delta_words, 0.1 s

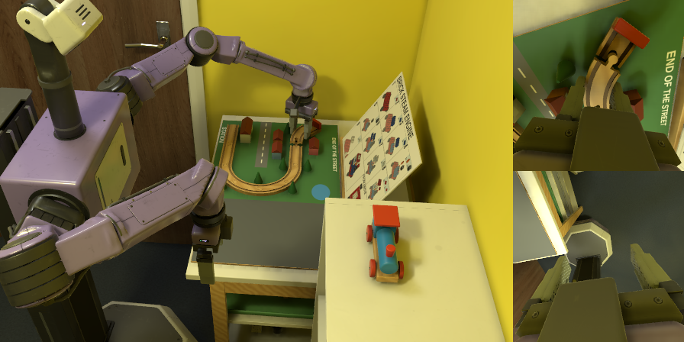R -99 890 756, 0 100 0, -11 0 -99, 94. L 136 1103 1477, 0 100 0, 86 0 -50, 40. Base. Camera 1882, 0 65 76, 100 1 0

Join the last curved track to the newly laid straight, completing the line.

R right 0 L down 2 tipaway 0 close 12 B500500500
